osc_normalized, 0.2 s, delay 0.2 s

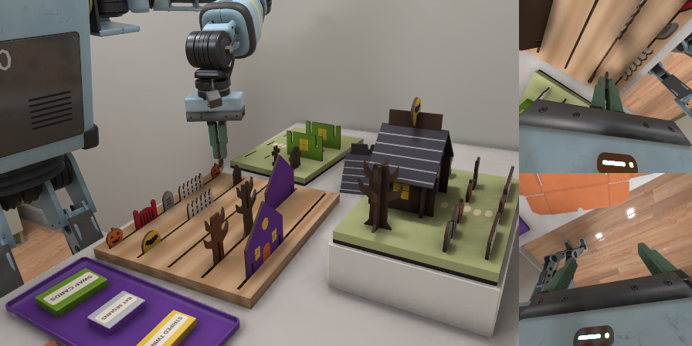R 310 -507 1057, 0 0 -100, 0 -100 0, 110. L 352 264 900, 1 0 -100, -82 -57 -1, 4. Base. Camera 1026 -334 1235, -63 67 -40, 74 67 -5

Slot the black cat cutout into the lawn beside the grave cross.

[0.000, 0.000, 0.000, 0.000, 0.000, 0.000, -1.00, -0.081, 0.114, 0.035, 0.012, 0.004, 0.463, 1.00, 0.000, 0.000, 0.000]
